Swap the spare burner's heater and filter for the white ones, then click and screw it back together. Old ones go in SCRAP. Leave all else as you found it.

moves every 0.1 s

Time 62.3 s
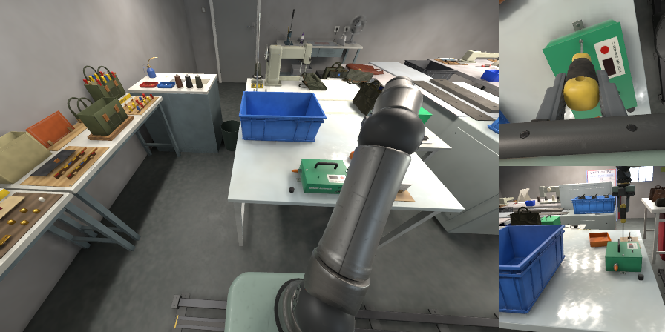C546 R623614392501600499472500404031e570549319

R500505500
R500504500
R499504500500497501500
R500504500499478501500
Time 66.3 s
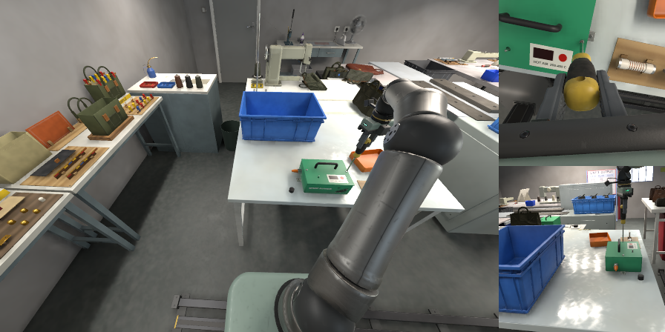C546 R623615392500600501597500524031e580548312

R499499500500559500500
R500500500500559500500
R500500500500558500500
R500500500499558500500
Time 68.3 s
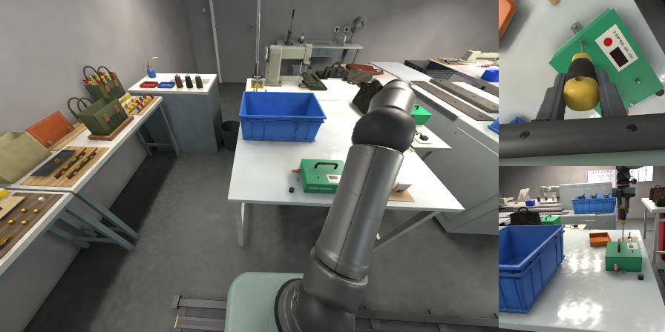C546 R623616392501600500450500414031e568549321

R500503499499443501500
R500503499500443501500
R500503499500443501500
R500503499499443500500e513499492
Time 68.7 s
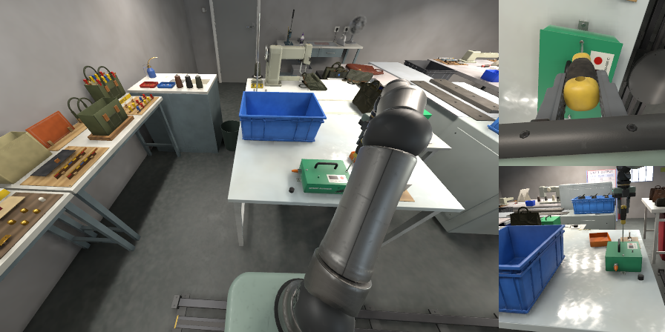C546 R623616392501600500532500405031e571548318

R500503500499443500500
R501503499499443501500
R501503500499443501500
R501503500500443500500
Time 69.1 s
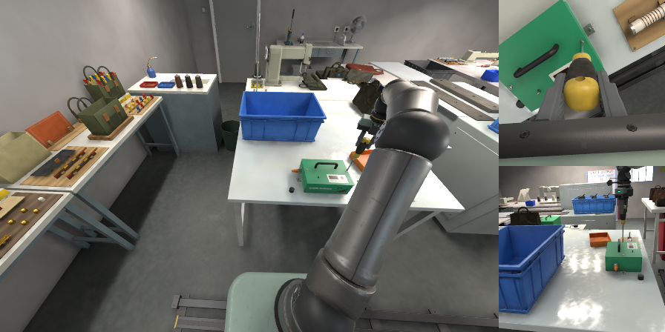C546 R623616392501600501592499461031e576548315

R501503500500443500500
R501503500500443500500
R501503500500443500500
R501503500500443500500
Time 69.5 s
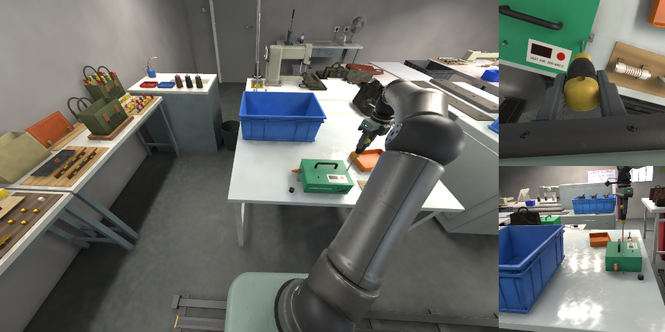C546 R623616392500600501594499534031e580548312

R501503501499443500500
R500503501499443500500
R500503501500443500500
R500503500500443501500
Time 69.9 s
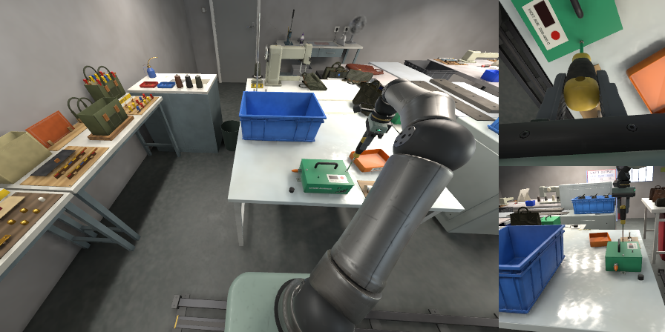C546 R623616392500600500527500596031e584549311

R500503501500443501500
R500503501500443501500
R500503500500446501500
R500503500500467501500
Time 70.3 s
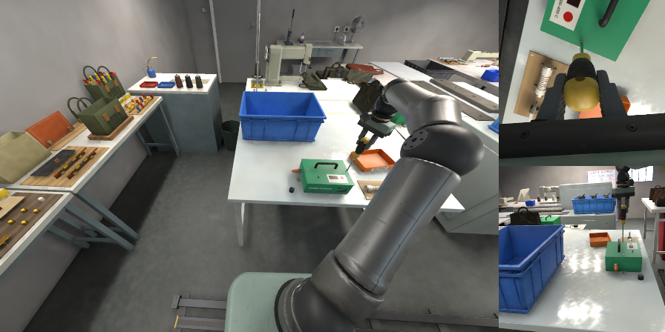C546 R623616393500600500451500587031e588551310

R500503500500488500500
R500503500500497500500
R500503500
R500502500
R500500500
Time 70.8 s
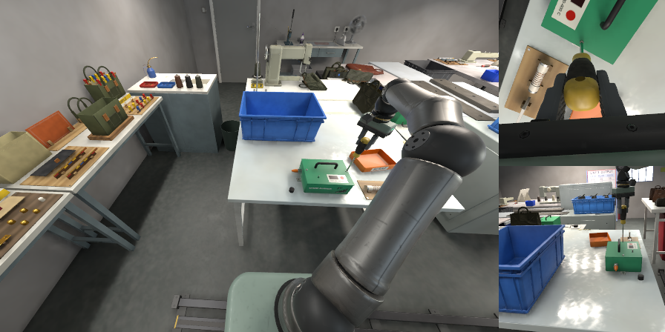C546 R623616393500600500447500585031e589551309

R500498500500504501500
R500498500500524501500
R500498500500547500500
R500499500500557500500
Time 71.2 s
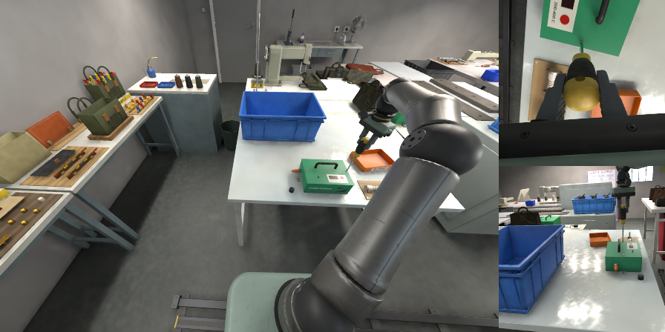C546 R623615393499600500481500598031e587551310

R500500499500558500500
R500500499500559500500
R500499499500559500500
R500499500500559500500
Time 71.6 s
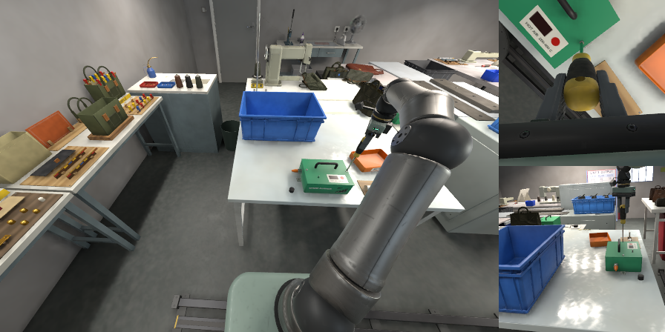C546 R623615392499600501565500576031e582549311

R500500500499558500500
R499500500499558500500
R500500499500559500500e493497503
R499499499500559500500
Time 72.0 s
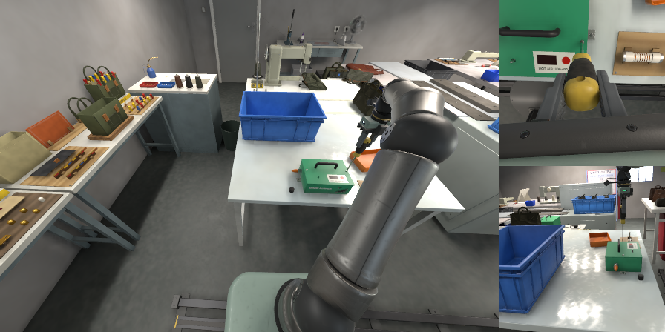C546 R623615392500600501600500497031e578548313

R500500500500559500500
R499500500500559500500
R499500500500559500500
R500500500500559500500
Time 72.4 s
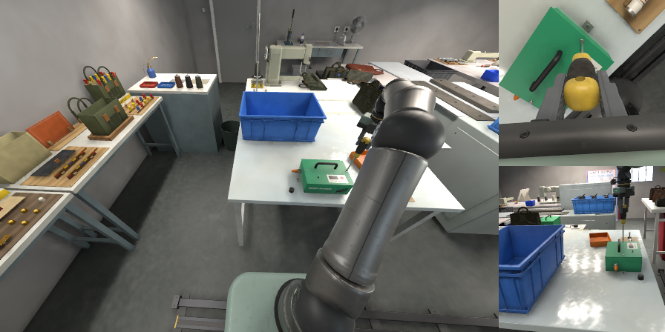C546 R623615392500600500560500420031e574548316

R500500501500559500500
R499500501500559500500
R499500501500559500500
R500500500500559500500
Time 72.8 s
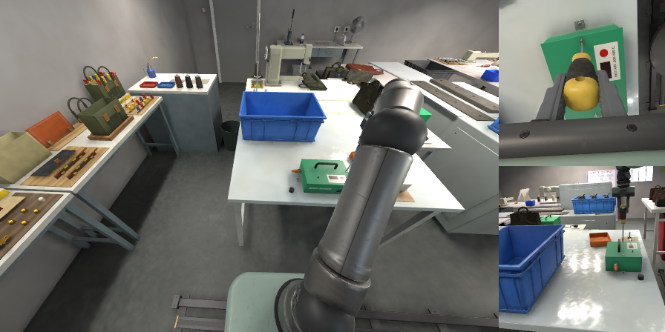C546 R623615392501600500475500403031e570549319

R500499500500559500500
R500500501500559500500
R500501501500554500500
R500503500500534500500
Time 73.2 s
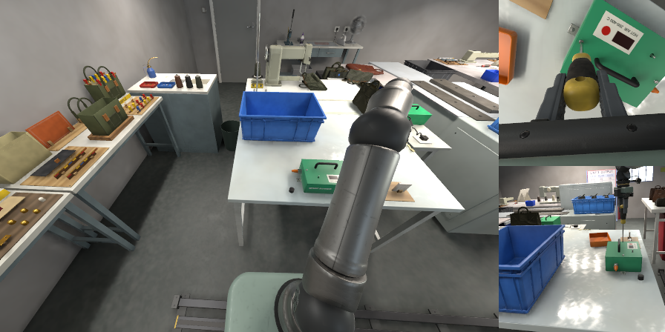C546 R623615392500600499410500457031e566550322

R500504500500508500500
R499504500500479501500
R500504500500456501500
R500503499500447501500
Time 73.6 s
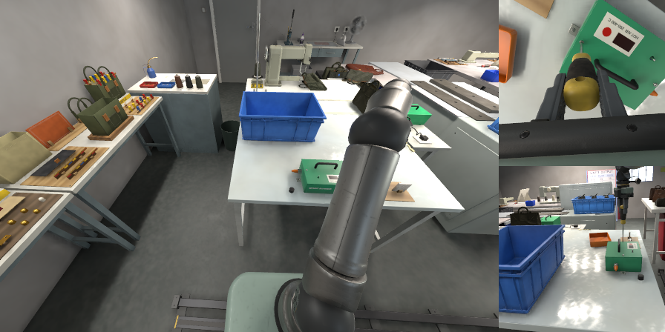C546 R623616393501600499422500438031e567550322

R500503499500445501500
R500503499500444501500
R500503500499444500500
R500503500499444500500
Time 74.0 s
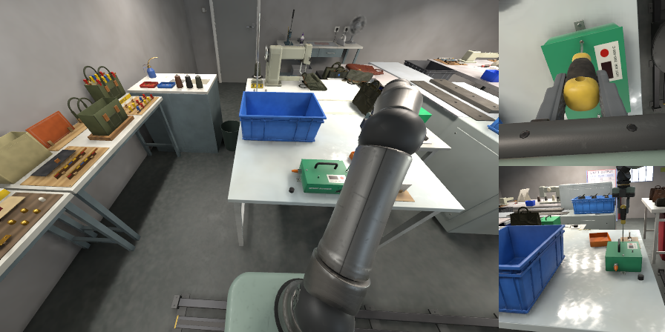C546 R623616392501600500493500400031e570549319

R500503499500445501500
R501503499500445501500
R500503500499445500500
R500503500499445500500
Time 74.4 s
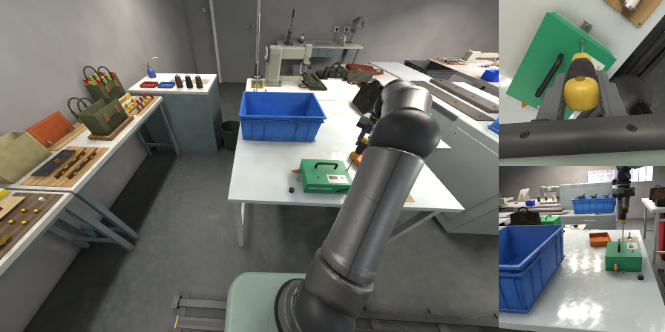C546 R623616392501600500560500420031e574548316

R501503499500444501500
R501503499500444501500
R501503500500445500500e514502494
R501503501499445500500
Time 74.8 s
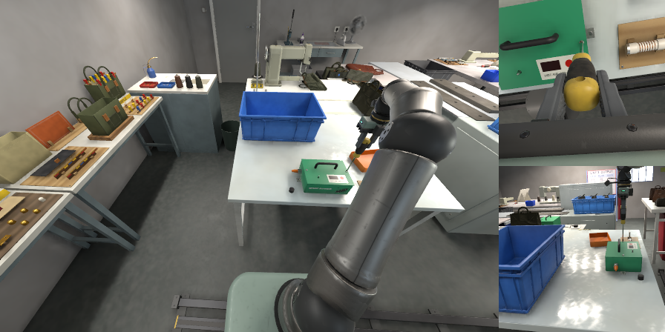C546 R623616392501600501600499500031e578548313

R501503500500445501500
R500503500500444500500
R500503500500444500500
R501503501499444501500
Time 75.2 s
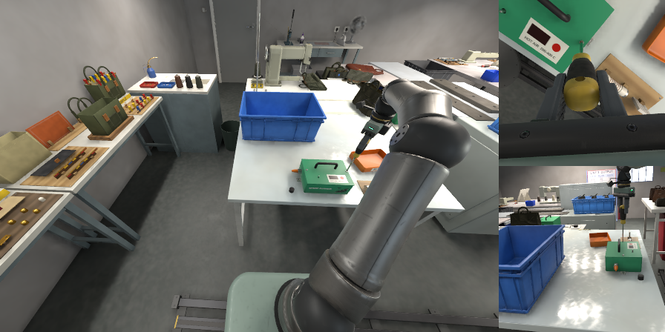C546 R623616392500600501568499574031e583549311

R501503501500445501500
R500503501500445500500
R499503500500445500500
R500503501500444501500
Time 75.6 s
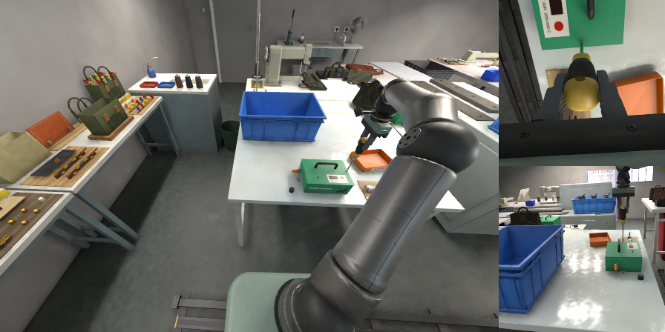C546 R623616393500600500502500600031e587550310

R500503500500448501500
R500503500500467501500
hold
hold
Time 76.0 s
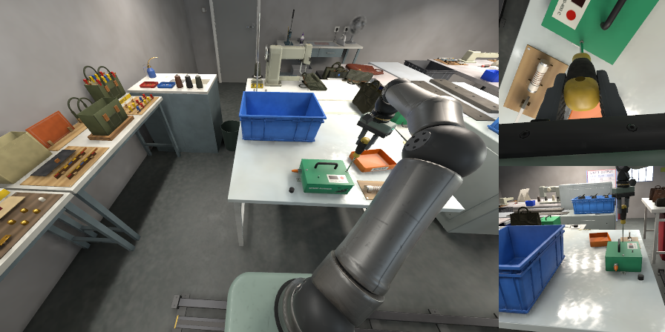C546 R623616393500600500446500584031e589551309

hold
R500500500
R500498500500503501500
R500498500500524500500
R500498499500547500500
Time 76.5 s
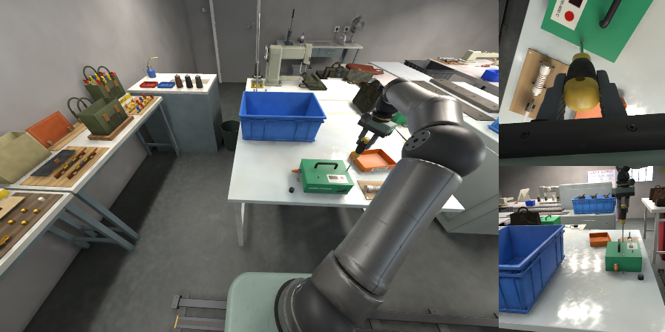C546 R623615392499600500452500588031e588551309

R500499500500557500500
R500499500500558500500
R500499499500558500500
R500500499500559500500
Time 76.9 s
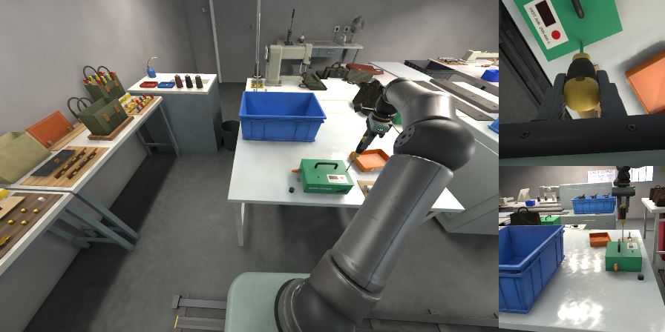C546 R623615392499600501545500590031e584549311

R500500499500559500500
R500500500500559500500
R500499500500559500500
R499500500499559500500e493499504
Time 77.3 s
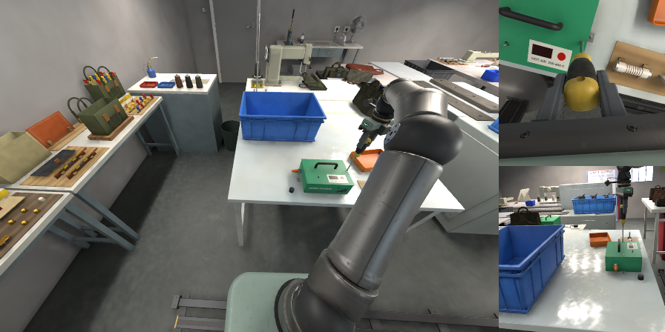C546 R623615392500600501598500521031e579548313

R499500499499559500500
R500500499500559500500
R499499500500559500500
R499500501500559500500
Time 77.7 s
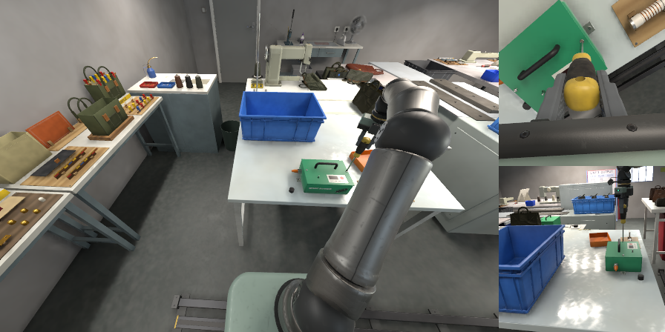C546 R623615392500600500577500436031e576548315

R500501501500559500500
R500500500500559500500
R499499500500558500500
R499499500500559500500
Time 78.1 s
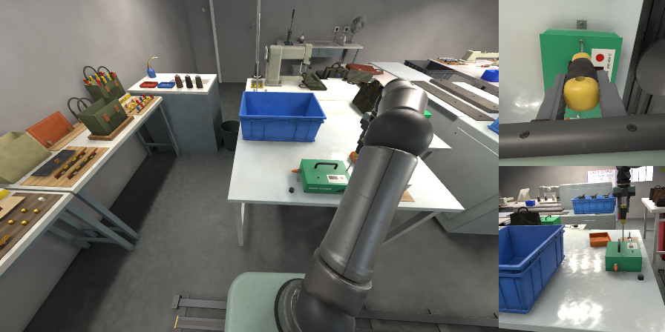C546 R623615392501600500499500400031e571548318

R500500501500559500500
R501500501500559500500
R500500501500559500500
R500501500500555500500
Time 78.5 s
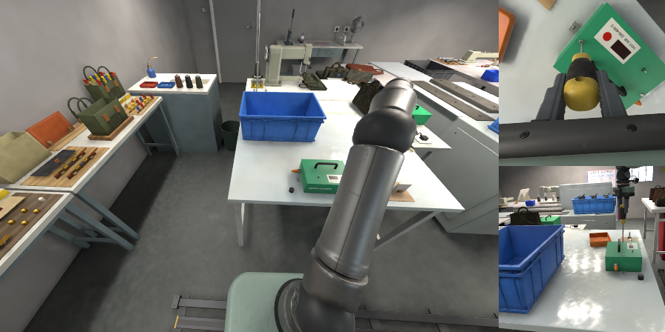C546 R623615392500600500421500439031e568550321

R500503500500533500500
R500505500500507500500
R499504500500477500500
R500504500500453500500
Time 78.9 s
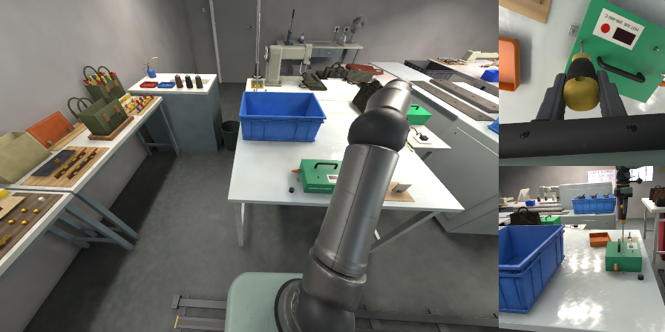C546 R623616392501600500413501451031e567550322

R500503499500443501500
R500503499499440501500
R500503500499439500500
R500503499499440501500
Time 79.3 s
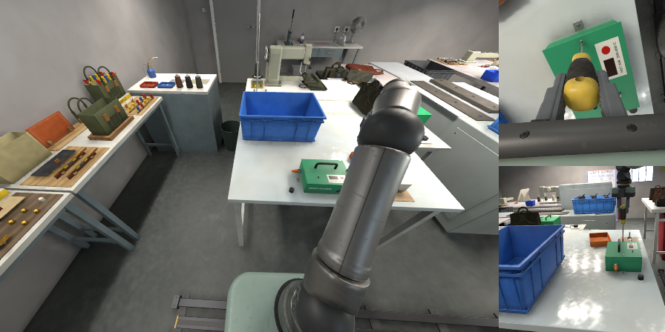C546 R623616392501600500482500402031e570549319

R501503499500440501500
R501503499500440501500
R500503500499440500500
R500503500499439500500
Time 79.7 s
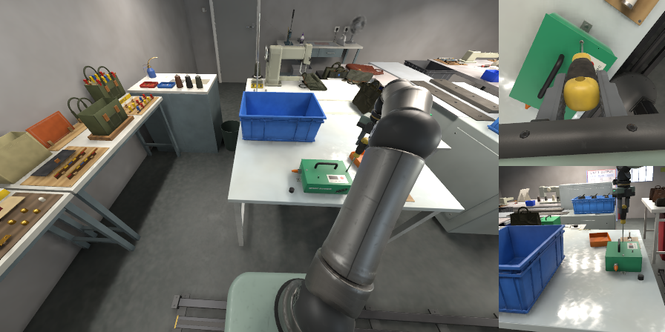C546 R623616392501600500565499424031e574548316

R501503499500439501500
R501503499500440501500
R501503500500440500500
R500503501499440500500
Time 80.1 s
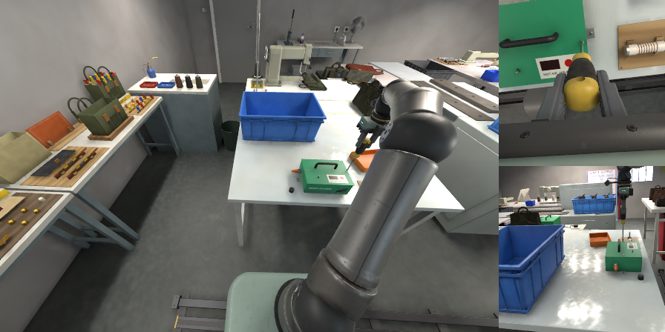C546 R623616392501600501600499504031e578548313

R501503501499439500500e515505494
R501503500500440501500
R501503500500440501500
R500503501500440500500
